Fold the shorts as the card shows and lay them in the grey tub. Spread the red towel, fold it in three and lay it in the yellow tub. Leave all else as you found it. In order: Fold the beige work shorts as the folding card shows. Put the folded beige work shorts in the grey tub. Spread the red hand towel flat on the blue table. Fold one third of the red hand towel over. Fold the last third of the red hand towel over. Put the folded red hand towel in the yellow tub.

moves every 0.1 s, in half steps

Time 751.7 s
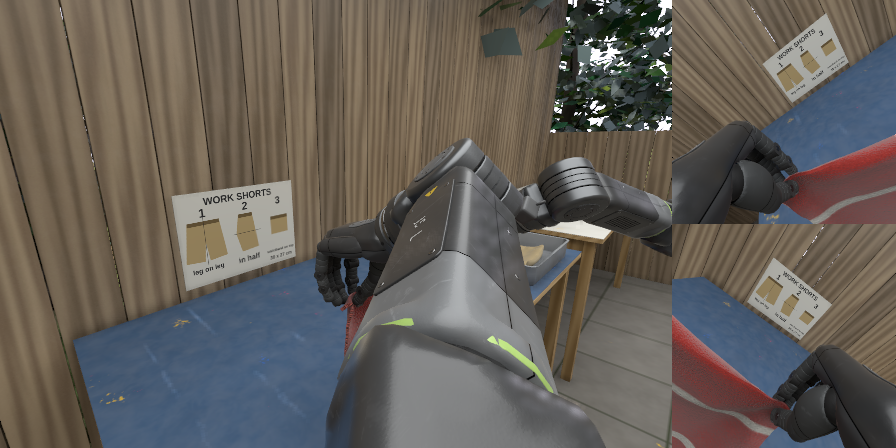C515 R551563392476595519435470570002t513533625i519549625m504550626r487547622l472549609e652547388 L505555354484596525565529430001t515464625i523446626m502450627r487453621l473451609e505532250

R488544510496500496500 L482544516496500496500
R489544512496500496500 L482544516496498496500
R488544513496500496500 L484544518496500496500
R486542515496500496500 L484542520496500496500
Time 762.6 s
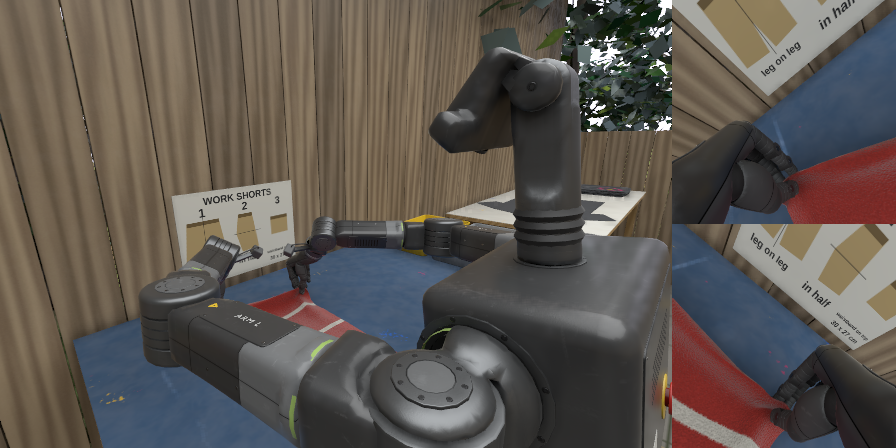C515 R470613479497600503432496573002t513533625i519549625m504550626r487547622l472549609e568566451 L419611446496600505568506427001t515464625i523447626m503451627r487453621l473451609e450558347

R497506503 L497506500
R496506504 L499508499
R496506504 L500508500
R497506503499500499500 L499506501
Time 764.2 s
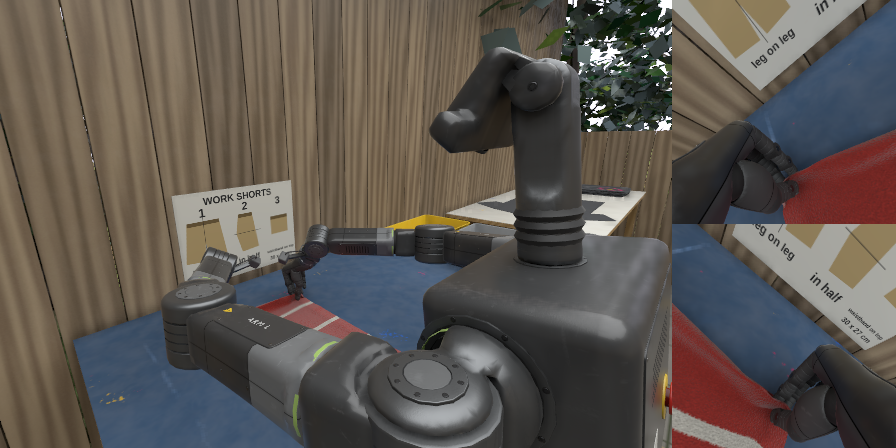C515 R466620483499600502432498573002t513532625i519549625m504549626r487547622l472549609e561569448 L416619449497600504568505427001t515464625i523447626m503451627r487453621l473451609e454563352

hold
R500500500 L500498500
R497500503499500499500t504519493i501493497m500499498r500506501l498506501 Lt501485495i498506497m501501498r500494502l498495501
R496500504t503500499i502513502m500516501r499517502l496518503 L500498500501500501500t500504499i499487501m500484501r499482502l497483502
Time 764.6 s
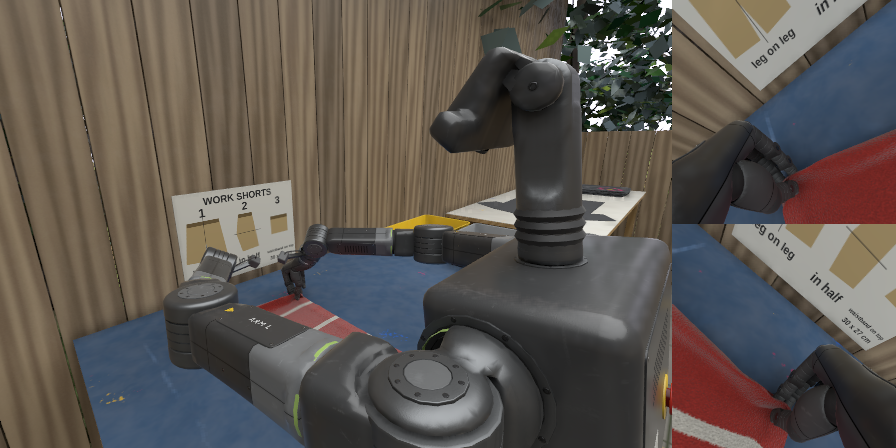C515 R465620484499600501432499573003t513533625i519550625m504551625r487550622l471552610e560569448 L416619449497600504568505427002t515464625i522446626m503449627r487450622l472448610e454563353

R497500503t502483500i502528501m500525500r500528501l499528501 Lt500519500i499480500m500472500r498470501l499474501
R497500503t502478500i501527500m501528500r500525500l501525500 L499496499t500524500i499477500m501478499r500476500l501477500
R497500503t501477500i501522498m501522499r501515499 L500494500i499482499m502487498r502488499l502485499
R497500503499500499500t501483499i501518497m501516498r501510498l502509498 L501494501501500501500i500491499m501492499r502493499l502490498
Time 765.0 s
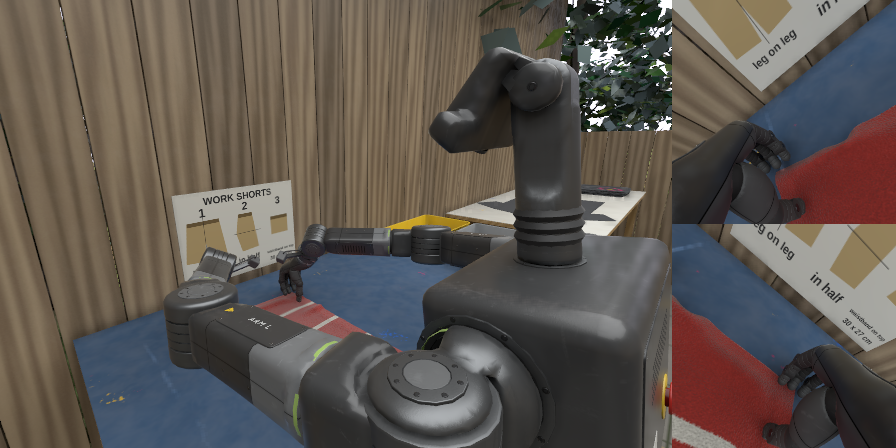C515 R464620485499600501432499573052t515513624i521579625m504581625r487577623l471580611e559569447 L416618450496600504568506427048t515486625i521421626m504424626r487424623l472422610e454563353

R499500501t501489498i501514497m500510498 Lt500502499m500495499l501494499
R497498503i500508499 Lr500496499
R497498503t500501500i500498501m500504500r500499500l501500500 L499496499501500501500m500499500
R497498503500502500500t500515501i499489502m500497501l500498500
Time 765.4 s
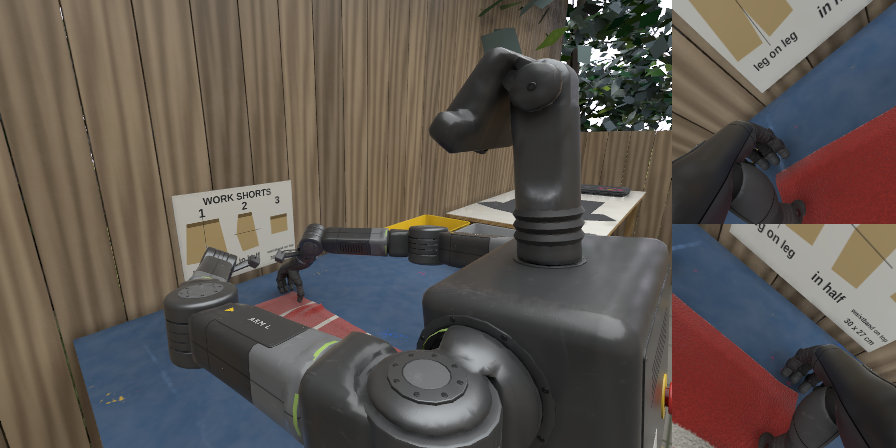C515 R463621486500600500432500573069t516505623i521589624m504589623r488581621l472583609e557569446 L415618450495600505568507427051t515486624i521420626m504420625r488419622l472417609e454563353

R497498503t499502502i500494502m500498502r500501500l500501500 L500496500
R497498503500500500500t500504501i500497501m500495501r500502500l500501500
R497498503m500495501 L500498500
R497500503499500499500t500499500m500499500 L500498500501500501500
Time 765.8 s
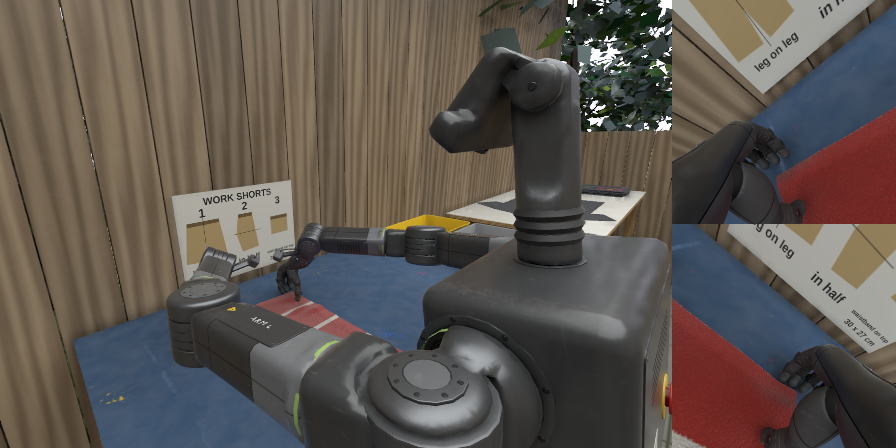C515 R462621487501600499432501573057t515510625i521582625m504583625r487582621l472584609e555569444 L415618451495600505568507427052t515486624i521420626m504419625r488419621l472417609e455563354

R497500503t500510499i500494500m500499500r500496500l500496500
R497498503t501519498i499489499m500497500 L500496497
R497498503t502525496i499487498m500494499r500496500 L499496499
R497500503t501517497m500493499r500495500l500495500 L500496500501500501500
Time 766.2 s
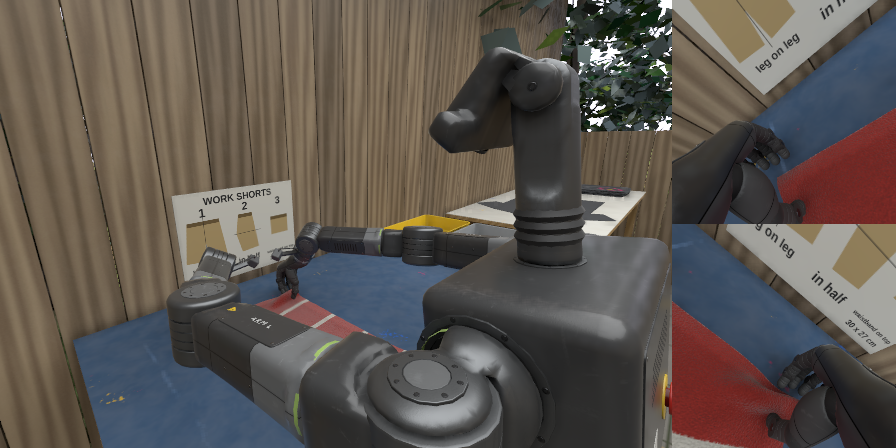C515 R461621488501600499432502573031t516529622i520570624m504580625r488578621l472580609e552568443 L414618451495600506568508427052t515486624i521420626m504419625r488419621l472417609e455563354

R497498503500500500500t500506499i500495500m500494500r500492500l500493500 L501496501
Rt499498501m500495500r500492500l500492500
Rt499495502r500494500l500494500
Rr500496500l500495500
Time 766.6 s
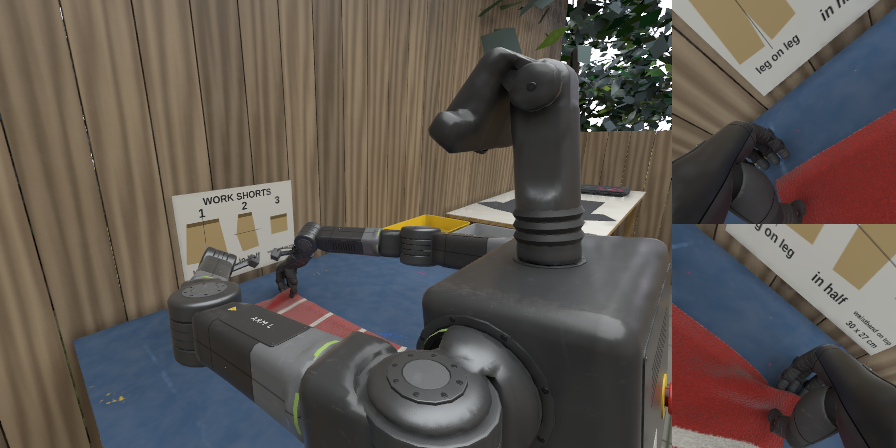C515 R461621488501600498432502573026t516529623i520567625m505574625r488569622l472571609e551568442 L414618451494600506568509427052t515486624i521420626m504419625r488419621l472417609e455563354

Rm500499500r500497500
Rt500497501
R501496499r500498500l500499500 L501494496
R501492499t500497501l500499500 L501490496
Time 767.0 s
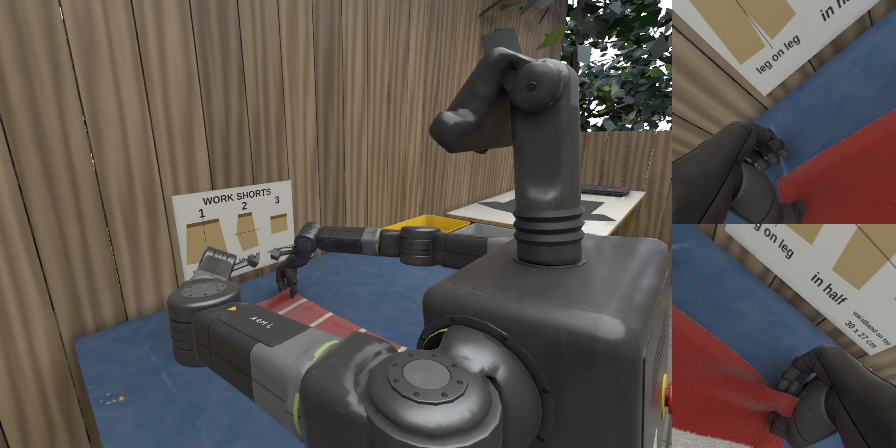C515 R461620488501600498432502573028t516527624i520567625m505573625r488566621l472568609e551568442 L414617451494600506568509427052t515486624i521420626m504419625r488419621l472417609e455563354

R503484497m499499501 L503482494
R504476498501500501500i501500501r500499500l501499500 L505476494
R504466498t499495500i501506501r500507500l501507500 L505468494
R506462497501500501500t500490500i500511501m500506500r500513500l501512500 L505462491
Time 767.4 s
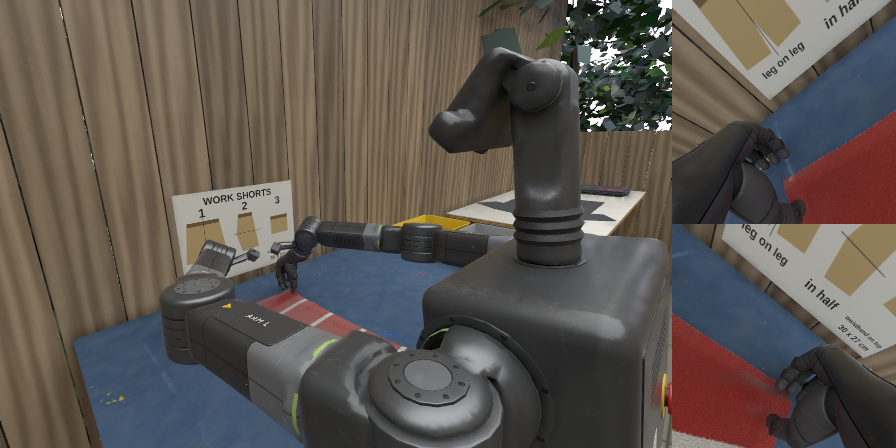C515 R461615488501600499432501574033t515523624i521570625m504572626r488569622l473571609e552566443 L415612450494600507568509427052t515486624i521420626m504419625r488419621l472417609e454561352

R506458497t500488500i500513500m500509500l500515500 L507458487
R507458498501500501500t500491500r500510500 L507460484e490476488
R507460496 L509462484
R510462495501500501500 L509466481499500499500
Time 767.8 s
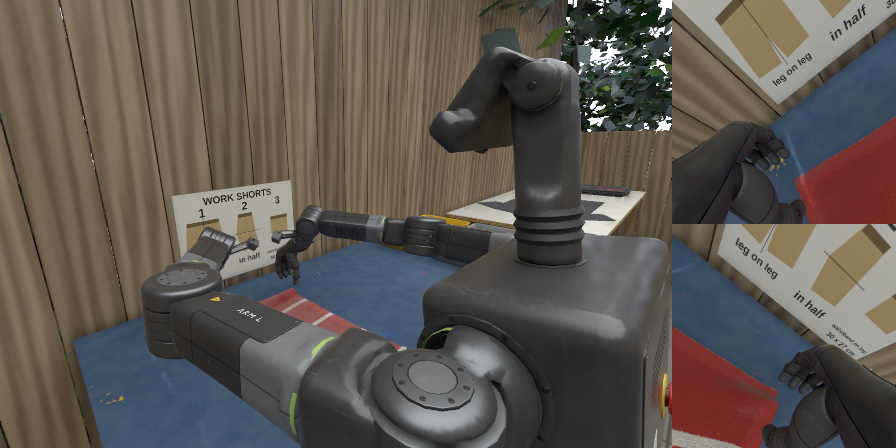C515 R462607488500600500432500573053t515513624i521581625m504581626r487581622l473584609e554563445 L416604447494600507568509427052t515486624i521420626m504419625r488419621l472417609e451556348

R512462493e513480509 L511466480
R517464491 L512466476499500499500
R521466487 L516468474499500499500
R526466486501500501500 L516468471
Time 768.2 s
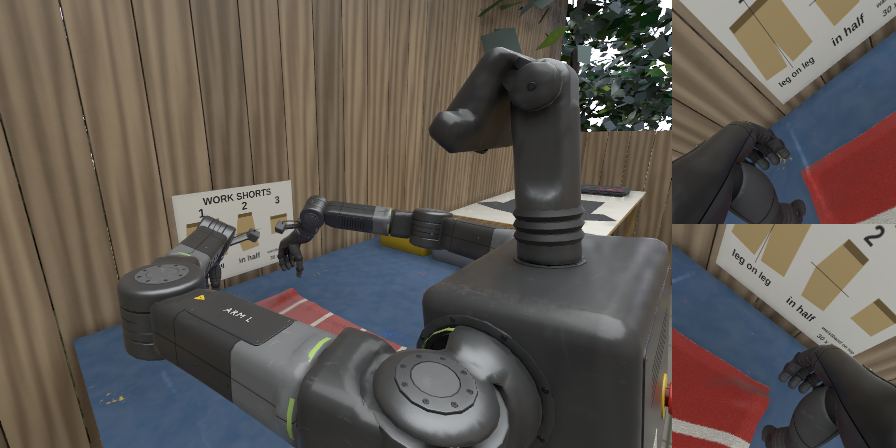C515 R466600486499600501432499574054t515513624i521581625m504581626r487581622l473584609e559559448 L419598443495600505568508427052t515486624i521420626m504419625r488419621l472417609e447552343

R528466482 L517470470499500499500
R530468479 L517472467
R533470479500500500500 L520474464497500497500
R537472478 L521472460e486482468
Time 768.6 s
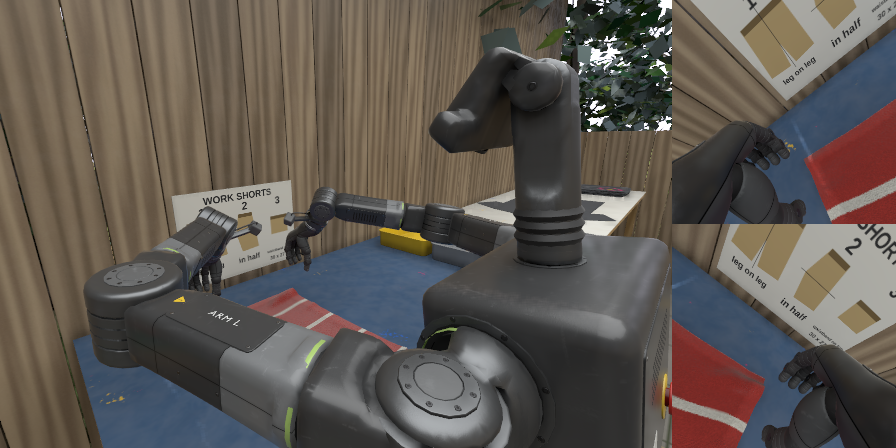C515 R472594482499600502432498574054t515513624i521581625m504581626r487581622l473584609e567557452 L422592436496600504568506427052t515486624i521420626m504419625r488419621l472417609e444549336

R539474473 L524476460e488478466
R543474472500500500500 L524478457499500499500
R543476472501500501500 L524480457
R543482472e540492513 L524484457497500497500
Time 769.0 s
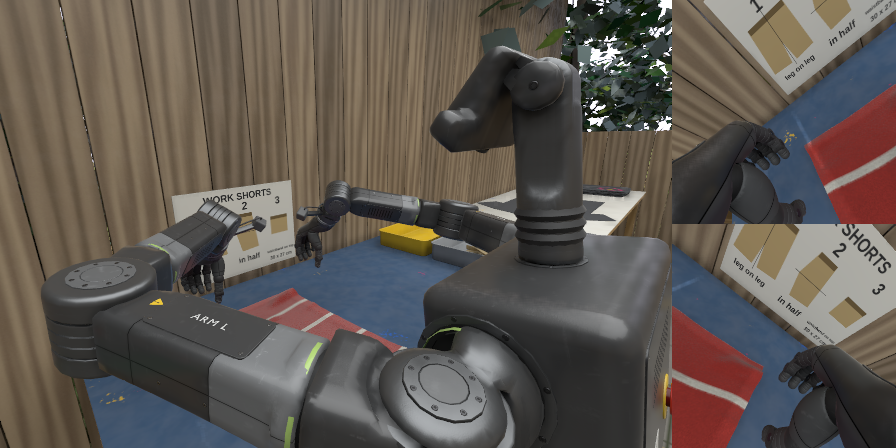C515 R481589477498600503432497574054t515513624i521581625m504581626r487582622l473584609e576556455 L427588426496600504568505427052t515486624i521420626m504419625r488419621l472417609e441545328

R540484475 L523488461
R533486479 L519492465
R526490481 L515492473
R519494485 L511494480
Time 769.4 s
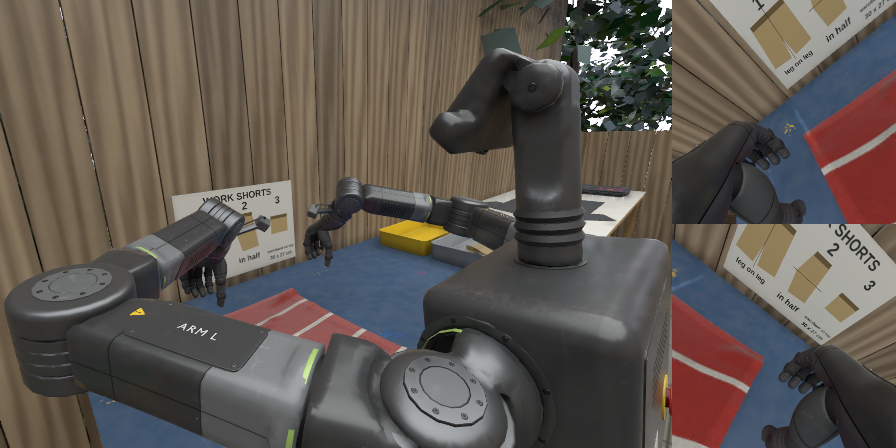C515 R487587472498600503432497574054t515513624i521581625m504581626r487582622l473584609e583555457 L431587420497600503568504427052t515486624i521420626m504419625r488419621l472417609e439544321

R511496491500500500500 L508496488
R506498497
hold
R501498499
hold
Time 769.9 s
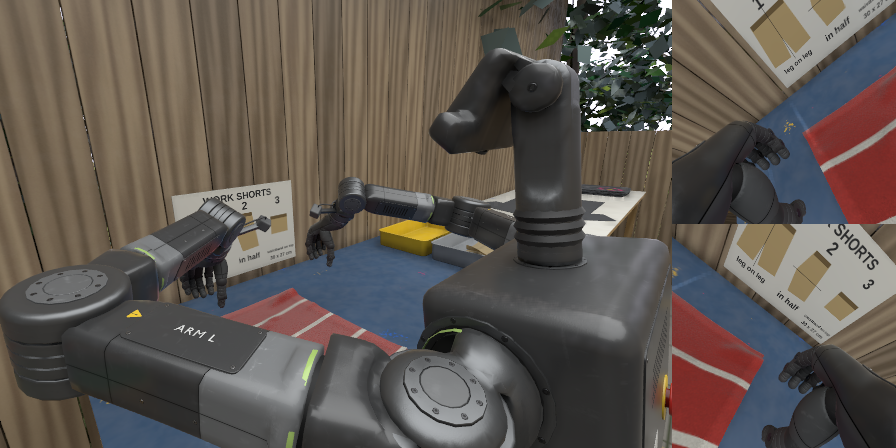C515 R488587472498600503432497574054t515513624i521581625m504581626r487582622l473584609e584555457 L431587419497600503568504427052t515486624i521420626m504419625r488419621l472417609e439544320

hold
hold
R500496497
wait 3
R499498501t500502500m500499500r500496500l500496500 L500498500t500498501i500501500m500501500r500503500l500503500
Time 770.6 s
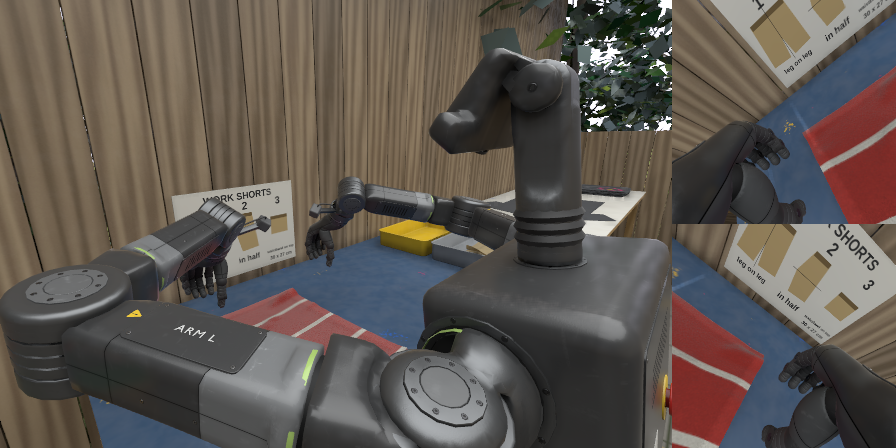C515 R488586472498600503432497574054t515513624i521581625m504581626r487582622l473584609e584555457 L431587419497600503568504427052t515486624i521420626m504419625r488419621l472417609e439544320

R494500503t500508500i500496500m500498500 L497498506t500490500i500505500m500503500
R490502505t500503500i500498500m500497500r500498500l500499500 L495502511t500497500i500502500m500501500
R486504506t500505500i500497500r500499500l500499500 L495504514t500490498i500506499m500504499
R482506510t501512498i500493499m500495499 L492506520t500503500i500500499m500501500
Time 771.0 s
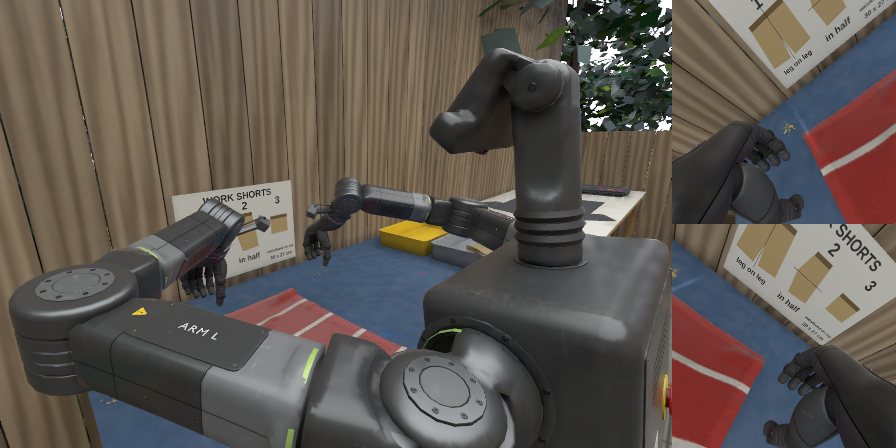C515 R486587473498600502432497574047t515517624i521579625m504579626r488578622l473581609e582555457 L430587421497600503568504427043t515481624i521423626m504421625r488422621l472420609e439545323

R478506512t500499500i500499500m500499500 L491506524i500499500
R474510514 L488510527499500499500t500506501
R469512515500500500500 L485512530e511506532
R467516518i500501500 L485516533e512506536
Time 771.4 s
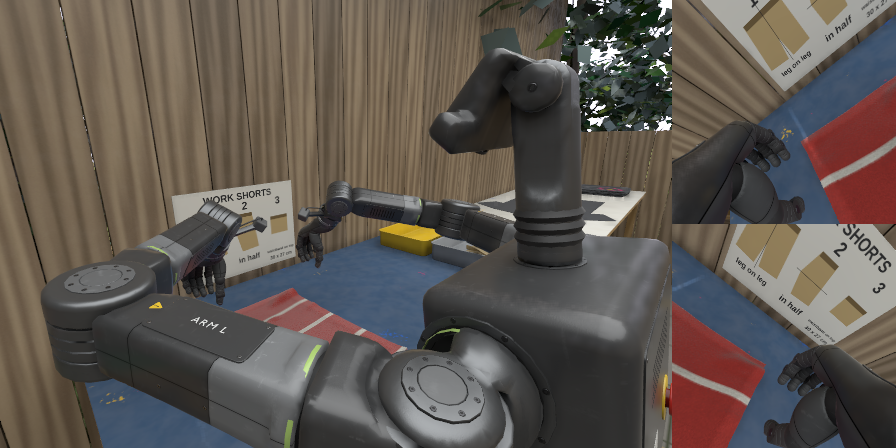C515 R480590476498600502432497574045t515517624i521577625m504577625r488578622l473580609e576556455 L427590427498600502568502427046t515483624i521422625m504422625r488422621l472420609e441546329

R465518519 L486520536e514512538
R465522519 L484522534e515516539
R465524519500500500500 L484524534e517516541
R468526517 L485526533
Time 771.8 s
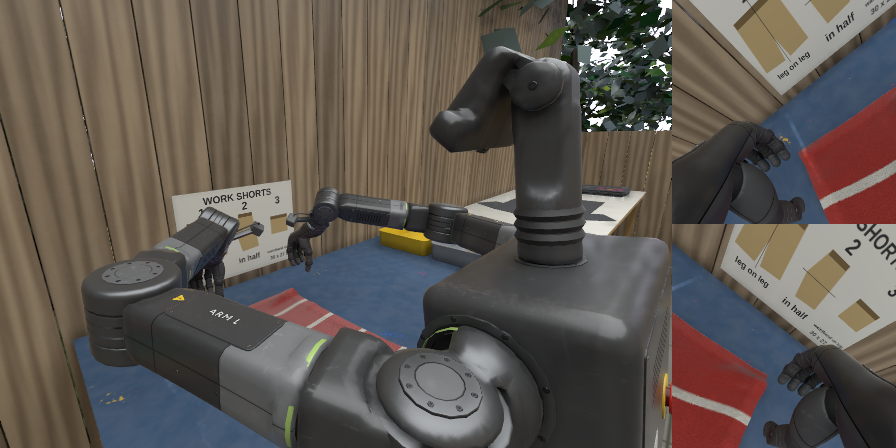C515 R472595481499600502432498573046t515516624i521577625m504578626r488578622l473580609e568558452 L424595436498600502568502427046t515483624i521422625m504422625r488422621l472420609e444548337

R472528515 L485528530500500500500
R472526515 L487526529
R474528516 L488528527
R476530513 L488532524
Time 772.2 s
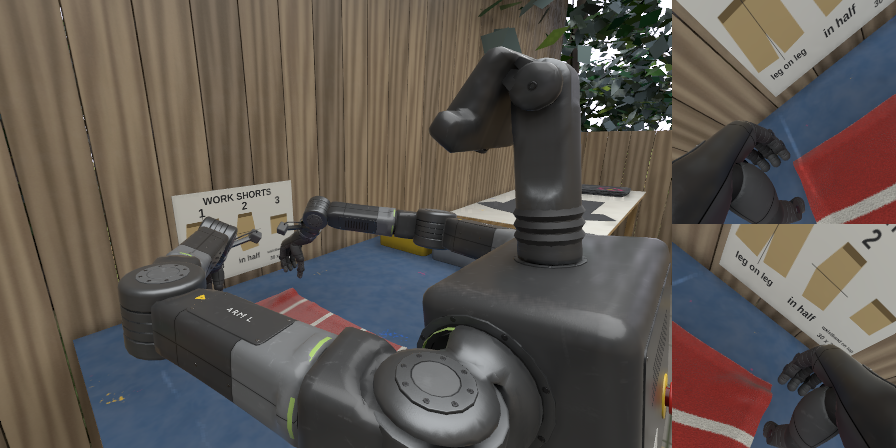C515 R466602485499600502432498573046t515516624i521577625m504578626r488578622l473580609e561560449 L421602442499600501568502427046t515484624i521422625m504422625r488422621l472420609e448553344

R478532512 L488532522500500500500
R478534512 L489534520
R478538512 L489536520
R483536509 L492536514
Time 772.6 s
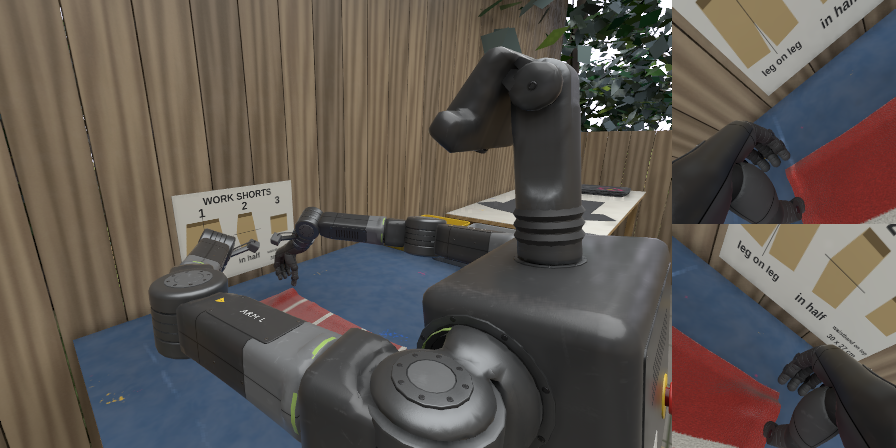C515 R460610488499600501432498573046t515516624i521577625m504578626r488578622l473580609e553564444 L418610447499600501568501426046t515484624i521422625m504422625r488422621l472420609e453558351

R489532506 L495534509
R497528503 L497528503
R501524499 L503524500
R501520499 L503520497
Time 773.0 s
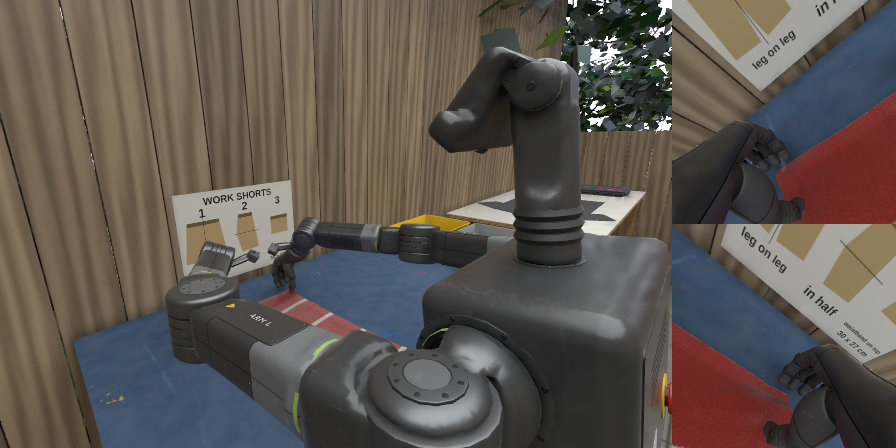C515 R459617489499600502432498573046t515516624i521577625m504578626r488578622l473580609e550567442 L417617449499600501568501426046t515484624i521422625m504422625r488422621l472420609e455562354

R503516497 L503516497
R503512497 L501512499
R503506497 L501506499
L503500497
